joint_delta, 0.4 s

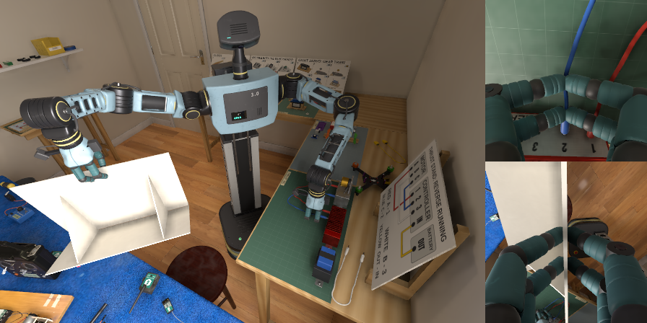R joints 150 63 -141 62 -74 116 -10, 405 -550 391, -17 0 -99, -99 0 17, 0, tips 19 -6 130, 19 6 130, -19 6 130, -19 -6 130. L joints 85 29 -113 83 86 -65 14, 506 141 20, 3 3 -100, -74 68 0, 0, tips 19 5 110, 19 -7 110, -19 -6 110, -19 6 110. Torso joints 719. Base. Camera 1009 -254 800, -76 18 -62, 29 96 -8

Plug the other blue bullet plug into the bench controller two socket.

R497495501499503500502500t500526484i500461461m500460457r500540462 L495506505473510500466500t500490492i500514488m500514488r500486488 B500500500
